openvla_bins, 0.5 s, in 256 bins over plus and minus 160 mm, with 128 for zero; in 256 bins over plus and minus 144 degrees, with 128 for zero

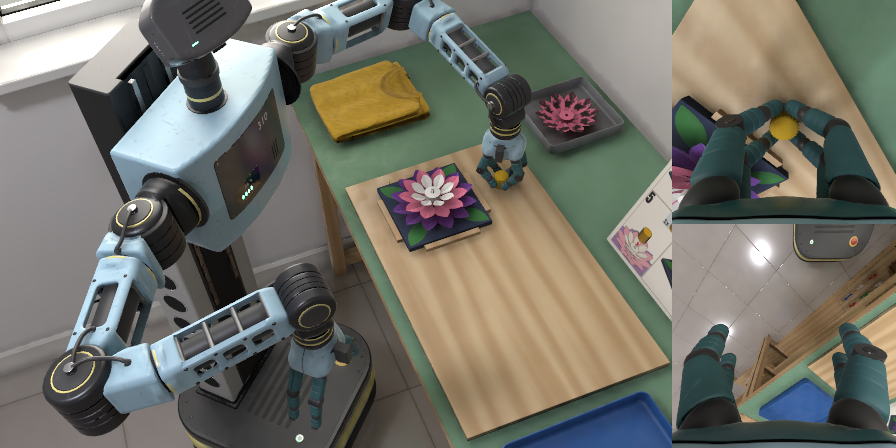R -18 237 1191, 10 64 76, 44 -72 55, 112, tips 19 -66 131, 19 66 131, -19 66 131, -19 -66 131. L 345 -97 1642, 11 64 76, 93 21 -31, 1, tips 19 8 131, 19 -9 131, -19 -11 131, -19 11 131. Base. Camera 1250, -10 -64 -76

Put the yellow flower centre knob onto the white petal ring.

128 128 128 128 128 128 255 128 128 128 128 128 128 128 128 128 128 128 128 118 106 99 128 128 128 0 128 128 128 128 128 128 128 129 128 128 127 128 128 128 128
